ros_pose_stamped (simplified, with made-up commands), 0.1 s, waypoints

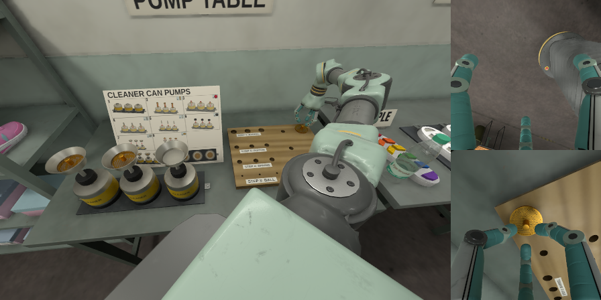R 190 -819 56, 0 0 -100, 13 99 0, 32, tips 0 -23 146, 21 12 146, -21 12 147. L 301 382 189, 0 0 -100, 33 -95 0, 142, tips 0 82 147, 71 -41 147, -71 -41 147. Base. Head -50 48. Camera 73 -62 567, 43 -51 -74, -77 -64 0
right_pose: {position: {x: 0.1899, y: -0.8187, z: 0.0556}, orientation: {x: 0.065, y: 0.998, z: 0.001, w: 0.001}}
right_gripper: {position: 0.0316}
right_thumb: {thumb_x: 0.0000, thumb_y: -0.0235, thumb_z: 0.1464}
right_index: {index_x: 0.0208, index_y: 0.0118, index_z: 0.1464}
right_middle: {middle_x: -0.0208, middle_y: 0.0120, middle_z: 0.1465}
left_pose: {position: {x: 0.3011, y: 0.3817, z: 0.1890}, orientation: {x: -0.986, y: -0.165, z: 0.001, w: 0.001}}
left_gripper: {position: 0.1421}
left_thumb: {thumb_x: 0.0000, thumb_y: 0.0820, thumb_z: 0.1466}
left_index: {index_x: 0.0711, index_y: -0.0410, index_z: 0.1465}
left_middle: {middle_x: -0.0711, middle_y: -0.0410, middle_z: 0.1465}
base: {forward: 0.0000, left: 0.0000, turn_left: 0.000}
head: {pan: -0.877, tilt: 0.836}

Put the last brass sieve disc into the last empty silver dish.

right_pose: {position: {x: 0.1896, y: -0.8184, z: 0.0497}, orientation: {x: 0.065, y: 0.998, z: 0.001, w: 0.001}}
right_gripper: {position: 0.0305}
right_thumb: {thumb_x: 0.0000, thumb_y: -0.0210, thumb_z: 0.1464}
right_index: {index_x: 0.0189, index_y: 0.0109, index_z: 0.1464}
right_middle: {middle_x: -0.0188, middle_y: 0.0110, middle_z: 0.1465}
left_pose: {position: {x: 0.3009, y: 0.3822, z: 0.1889}, orientation: {x: -0.987, y: -0.162, z: 0.002, w: 0.000}}
base: {forward: 0.0004, left: 0.0001, turn_left: 0.000}
head: {pan: -0.873, tilt: 0.836}
